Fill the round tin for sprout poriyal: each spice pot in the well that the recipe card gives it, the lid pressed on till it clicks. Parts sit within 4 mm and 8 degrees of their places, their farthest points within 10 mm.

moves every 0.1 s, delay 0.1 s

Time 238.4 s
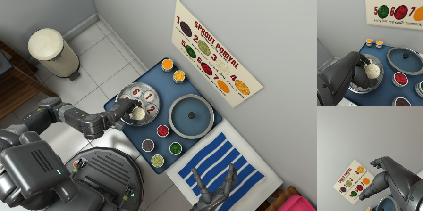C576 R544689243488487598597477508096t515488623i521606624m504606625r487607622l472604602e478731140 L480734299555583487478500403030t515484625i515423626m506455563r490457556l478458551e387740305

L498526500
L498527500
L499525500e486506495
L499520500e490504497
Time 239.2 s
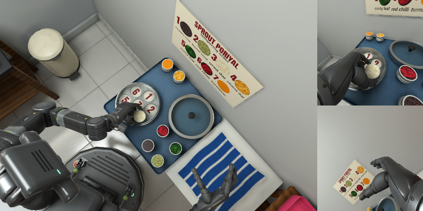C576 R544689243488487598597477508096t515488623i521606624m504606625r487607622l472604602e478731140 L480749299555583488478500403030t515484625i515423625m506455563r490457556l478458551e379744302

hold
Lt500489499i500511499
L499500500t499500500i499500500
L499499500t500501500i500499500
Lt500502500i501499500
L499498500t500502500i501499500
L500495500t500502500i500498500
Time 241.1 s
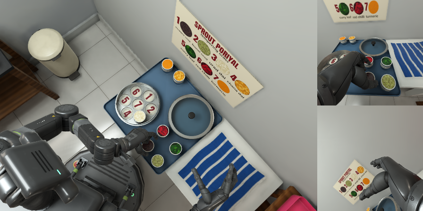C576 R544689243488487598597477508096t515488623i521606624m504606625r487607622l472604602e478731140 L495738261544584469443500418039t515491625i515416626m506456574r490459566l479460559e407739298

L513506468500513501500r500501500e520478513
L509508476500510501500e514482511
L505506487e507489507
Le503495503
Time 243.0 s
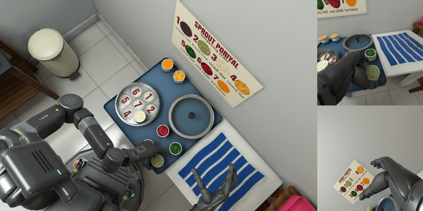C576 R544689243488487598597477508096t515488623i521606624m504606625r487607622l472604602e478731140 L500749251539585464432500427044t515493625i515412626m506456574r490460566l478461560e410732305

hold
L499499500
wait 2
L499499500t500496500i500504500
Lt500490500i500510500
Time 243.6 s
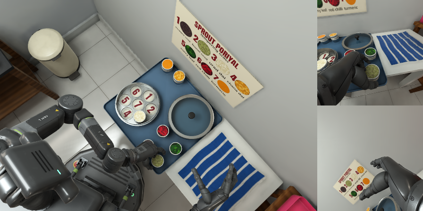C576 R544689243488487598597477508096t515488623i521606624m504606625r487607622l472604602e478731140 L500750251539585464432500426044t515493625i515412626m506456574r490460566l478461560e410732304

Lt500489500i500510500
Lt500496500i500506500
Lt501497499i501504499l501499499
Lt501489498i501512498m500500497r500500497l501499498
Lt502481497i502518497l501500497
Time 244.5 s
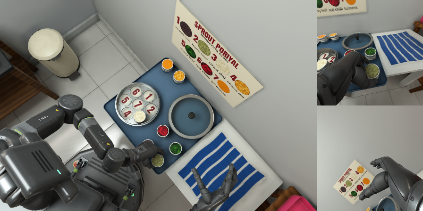C576 R544689243488487598597477508096t515488623i521606624m504606625r487607622l472604602e478731140 L500749251539585464432500427029t515484624i515422625m506456569r490460562l479461556e410732304

L500471500t502479496m500500497r500500497l500500498e513485505
L499465506500498500500e516470516
L497461515500495500500m500500497r500499497l500499498e516455526
L495466529500490500500e509447533
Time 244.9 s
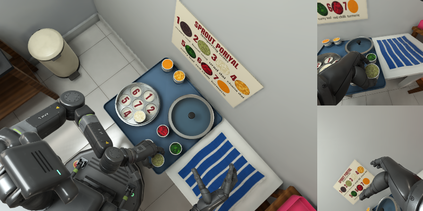C576 R544689243488487598597477508096t515488623i521606624m504606625r487607622l472604602e478731140 L500738253540585465433500425029t514484624i515422625m506456566r490460559l479461553e414726307

L493477541500487500500e497450534
L492488550500484500500m500499498r500499499l500499499e486467528
L491495552500484500500e480485520
L492498552500483500500e478496514
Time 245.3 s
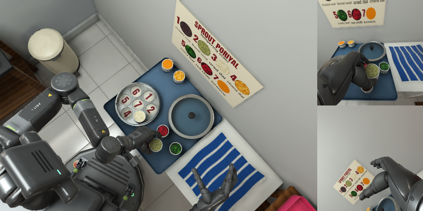C576 R544689243488487598597477508096t515488623i521606624m504606625r487607622l472604602e478731140 L497730272546585473450500413030t515484624i515422625m506455563r490459557l478459552e412707321

L492499553500483500500r499498499l500499499e478499511
L493500553500483500500e479499510
L492503553500483500500e480500509
L493504549500484500500e484500507
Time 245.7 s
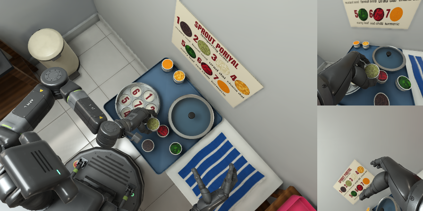C576 R544689243488487598597477508096t515488623i521606624m504606625r487607622l472604602e478731140 L495731290551585483468500405030t515484624i515422625m506455563r490457556l478458551e405707324

L493504542500484500500e489501504
L494505533500485500500
L495505525501487500500
L497504515501491500500
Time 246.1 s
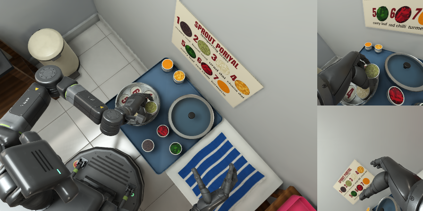C576 R544689243488487598597477508096t515488623i521606624m504606625r487607622l472604602e478731140 L493733308553585495491500400030t515484624i515422625m506455563r490457556l478458551e400708326

L498502507
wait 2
L499498499500500500500
L499500499
L500507499
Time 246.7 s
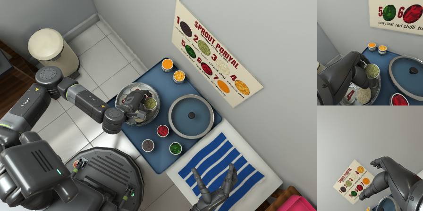C576 R544689243488487598597477508096t515488623i521606624m504606625r487607622l472604602e478731140 L493734310553585497495500400030t515484624i515422625m506455563r490457556l478458551e400709326

L500516499
L499524499e496510497
L498527499e495511496
L499525500e496510496
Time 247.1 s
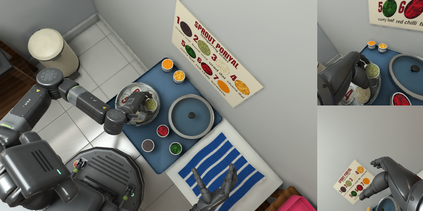C576 R544689243488487598597477508096t515488623i521606624m504606625r487607622l472604602e478731140 L493741309553585497495500400030t515484624i515422625m506455563r490457556l478458551e398712325

L499521500e497510496
L499514500e498507497
L499509500e499505498
Le499502499
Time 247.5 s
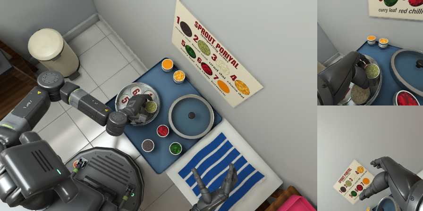C576 R544689243488487598597477508096t515488623i521606624m504606625r487607622l472604602e478731140 L493749309553585497495500400030t515484624i515422625m506455563r490457556l478458551e397715323

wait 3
Lt501489499i501510499
Lt499500500i500500501
L499499500t500501500i500499500
Lt500502500i500499500
L499497500t500502500i500498500
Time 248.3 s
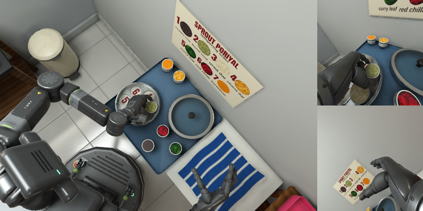C576 R544689243488487598597477508096t515488623i521606624m504606625r487607622l472604602e478731140 L493750309553585497495500400033t515486624i515420626m506455563r490457556l478458551e397715323

L499494499t500502500i500498500
L499487498t500503500i500497500
L499481496t500503500m500501504r500502502l500501501
L498476487500504500500m500500506r500502506l501502505e505489504
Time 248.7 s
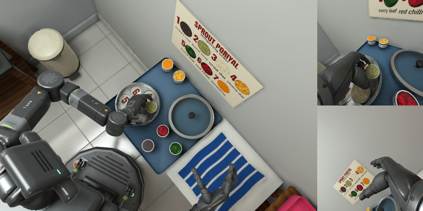C576 R544689243488487598597477508096t515488623i521606624m504606625r487607622l472604602e478731140 L493746309553585497495500400037t515489624i515417626m506456564r490458556l478458551e398714324

L497476476500509500500m500500506r500500505l500502504e506488504
L497479462500514500500m500500506r500500503l501502504e508492501
L496486451500516500500m500501505r500500502l501501504e511498497
L496493445500518500500m500501504r500500502l501501504e513501495
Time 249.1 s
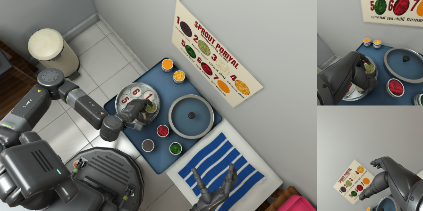C576 R544689243488487598597477508096t515488623i521606624m504606625r487607622l472604602e478731140 L492738295552585489479500402038t515490624i515417626m506456572r490459562l478461556e401711324

L495498444500518501500r500500502l500500503e514502493
L496501448500519501500r500500502e512503493
L496503455500518500500r500500502e509503494
L497507465500516500500e505503496
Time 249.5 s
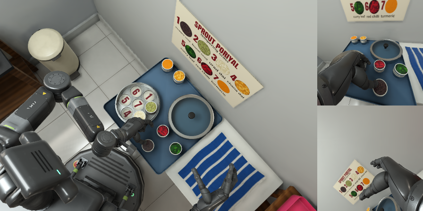C576 R544689243488487598597477508096t515488623i521606624m504606625r487607622l472604602e478731140 L490738275547585477456500410038t515490624i515417626m506457574r490459564l478461559e406712322

L497508474500513500500r500501501e503503497
L498505485r500501501l501500500
hold
hold
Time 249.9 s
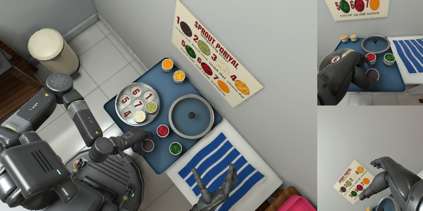C576 R544689243488487598597477508096t515488623i521606624m504606625r487607622l472604602e478731140 L489741267544585472446500416038t515490624i515417626m506457574r490460566l479461559e407713321

hold
L499506501t500503500i500497500
L499512500500501500500t500504500i500495500
L499519500i500496500
L500520500
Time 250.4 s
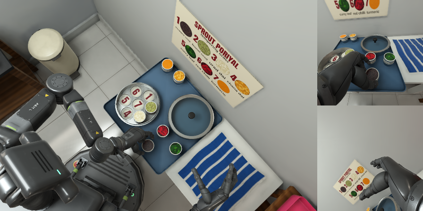C576 R544689243488487598597477508096t515488623i521606624m504606625r487607622l472604602e478731140 L489744267544585472445500416042t515493624i515414626m506457574r490460566l479461559e405715320

L499517500e496506498
L499511500
hold
hold
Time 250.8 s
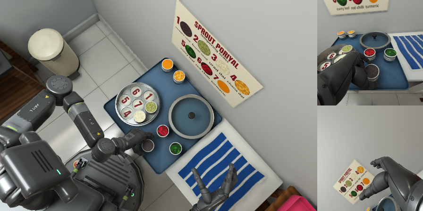C576 R544689243488487598597477508096t515488623i521606624m504606625r487607622l472604602e478731140 L489750267544585472445500416044t515494624i515413626m506457574r490460566l479461559e404717320

L499499500
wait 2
Lt500494500i500505500
Lt500488500i500510500
Lt500488500i500511500
Lt500499500i500501500
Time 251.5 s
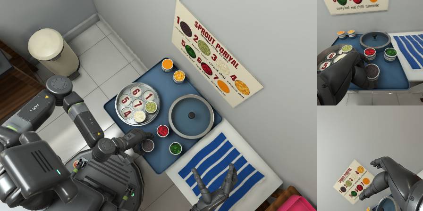C576 R544689243488487598597477508096t515488623i521606624m504606625r487607622l472604602e478731140 L489750267544585472445500416033t515486624i515420626m506457574r490460566l479461559e404717320

Lt501494499i501506499m500500499r500500499l500500499
Lt501486498i501514498m500500497r500500497l500500497
Lt501481497i501519497l501500497
Lm500500497r500500497
L499495500t501479496i502521496m500500497r500500497l501499498
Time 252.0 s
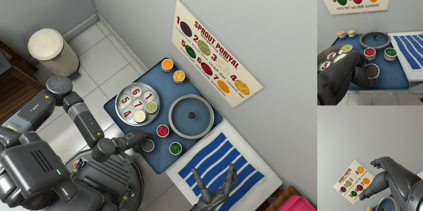C576 R544689243488487598597477508096t515488623i521606624m504606625r487607622l472604602e478731140 L489750267544585472445500416030t515484624i515422625m506457571r490460563l479461557e404717320

L499489500m500500497l501499498
L499480501500499500500m500500497r500500497l500500498
L500472503500498500500t502479496m500500497r500499497l500500498e508487504
L499465510499497500500e507482507
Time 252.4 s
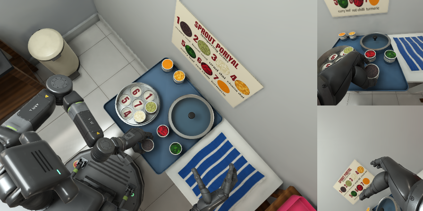C576 R544689243488487598597477508096t515488623i521606624m504606625r487607622l472604602e478731140 L489744268544586472446500416029t514484624i515422625m506457567r490460559l479460554e405715320

L499460520500496500500m500500497r500499498l500499498e501479511
L499464532500495500500e492479513
L500470541500494500500e484480515
L500479548500494500500m500499499r500499499l500499499e476484516
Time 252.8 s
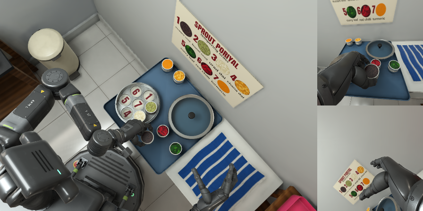C576 R544689243488487598597477508096t515488623i521606624m504606625r487607622l472604602e478731140 L490731279545585475452500412029t514484624i515422625m507457564r490459557l478460552e403707325

L499487552500494500500e473488514
L499493554500495500500e471491512
L499497554500495499500m500499499r500499499e472493510
L500500553500495499500e475495508
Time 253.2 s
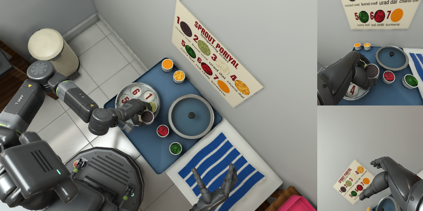C576 R544689243488487598597477508096t515488623i521606624m504606625r487607622l472604602e478731140 L490727300547585478458499409030t514484624i515422625m506456563r490458557l478459551e392703330

L499504553500494499500e478497506
L499506549501494500500e482499503
L499509542501494500500e487501501
L499511532500495500500
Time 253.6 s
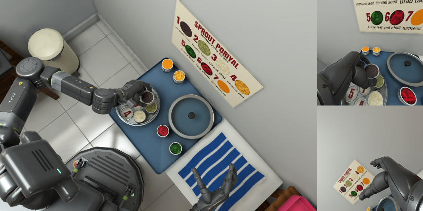C576 R544689243488487598597477508096t515488623i521606624m504606625r487607622l472604602e479731140 L490729317548585481464500407030t514484624i515422625m506455563r490457556l478459551e386702332

L499513523500496500500
L499509513
L499504505
L499500501500499499500
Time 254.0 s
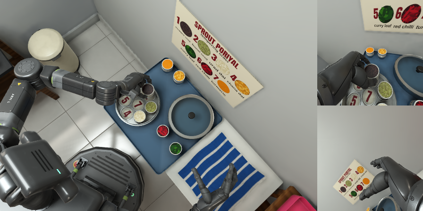C576 R544689243488487598597477508096t515488623i521606624m504606625r487607622l472604602e478731140 L490734326549585483468500405030t514484624i515422625m506455563r490457556l478459551e383704332

hold
hold
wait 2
L498498499
hold
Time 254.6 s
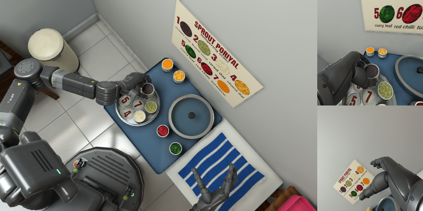C576 R544689243489487598597477508096t515488623i521606624m504606625r487607622l472604602e478731140 L490734326550585483469500405030t514484624i515422625m506455563r490457556l478459551e383704332

hold
L499499499
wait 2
L499506499
L499515499
L499524499
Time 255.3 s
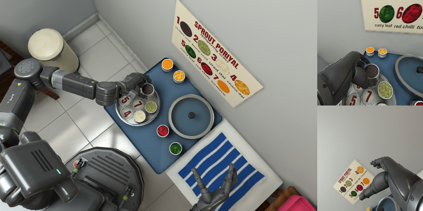C576 R544689243488487598597477508096t515488623i521606624m504606625r487607622l472604602e478731140 L490735325550585483469500405030t514484624i515422625m506455563r490457556l478459551e383705331

L499527499e498512496
L499525499
L499520500
L499513500
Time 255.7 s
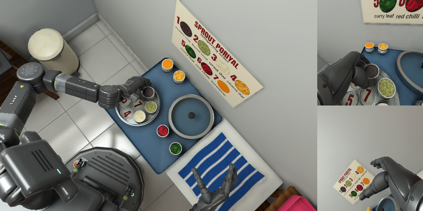C576 R544689243489487598597477508096t515488623i521606624m504606625r487607622l472604602e479731140 L490746325550585483469500405030t514484624i515422625m506455563r490457556l478459551e382710329

L499508500
hold
hold
L499500500
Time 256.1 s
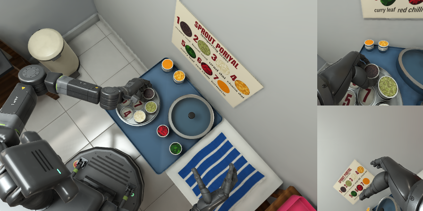C576 R544689243488487598597477508096t515488623i521606624m504606625r487607622l472604602e479731140 L490749325550585484469500405030t515484624i515422625m506455563r490457556l478459551e382712329

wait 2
Lt501489499i501510499
L499499500t499500500i500501500
L499498500t500501500i500499500
Lt500501500i500498500
L499497499t500502500i500498500
L499494499t500502500i500498500
L500487500t500504500i500497500
L501481503500499500500m500500501r500500501l500500501
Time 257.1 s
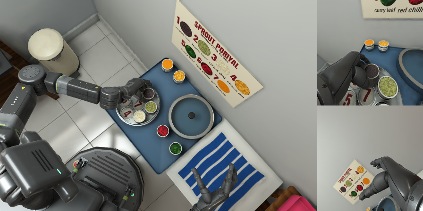C576 R544689243489487598597477508096t515488623i521606624m504606625r487607622l472604602e479731140 L490748325550585484469500405035t515487624i515419625m506455563r490457556l478459551e382711329

L506476511500495499500m500501505r500500503e510487504
L512476520500490499500m500502507r500501503l501502505e517487503
L520480532500485498500m500502508r500502507l500501503e525490500
L525487540500481498500m500500506l501503504e532494496
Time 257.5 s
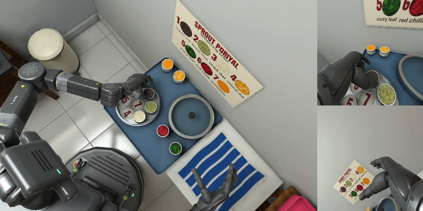C576 R544689243488487598597477508096t515488623i521606624m504606625r487607622l472604602e479731140 L493741329551585487475500403038t515490624i515417625m506456567r490458559l478459553e385707330

L527494545500479497500m500499504r499500504l501502503e536496492
L528498546501478497500r500500502l501501503e539497489
L525501542501478497500m500500502r500500502e540498487
L523504537501479497500e541498485
